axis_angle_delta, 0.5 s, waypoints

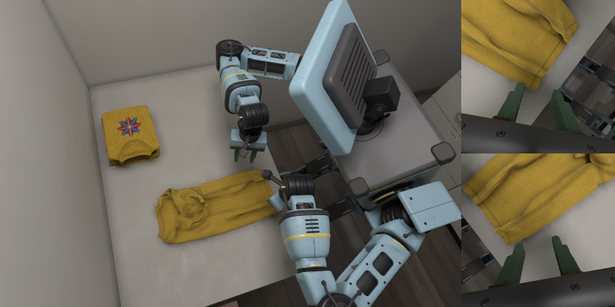R 391 -104 117, 7 17 -98, 94 -35 1, 42. L 321 61 99, -4 -16 -99, -92 -38 10, 42. Base. Camera 646 291 1053, -21 -40 -89, -95 30 8

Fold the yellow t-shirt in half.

right position: -7.6 1.6 -2.0; rotation: -0.05 0.04 1.00 19.3
left position: -0.7 2.8 -0.1; rotation: -0.04 -0.28 -0.96 22.7
